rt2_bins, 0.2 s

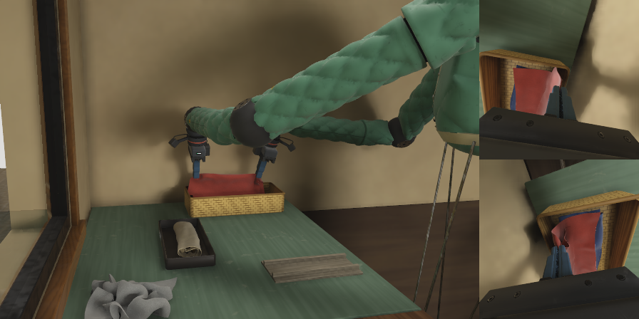R 765 -290 114, 32 -7 -94, -58 77 -26, 2. L 952 -159 120, 15 -20 -97, 60 -76 25, 3. Base. Camera 141 1219 467, 41 -89 -18, -91 -42 1

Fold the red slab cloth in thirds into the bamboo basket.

0 125 132 135 132 128 128 247 124 132 137 130 129 128 246 128 128 128
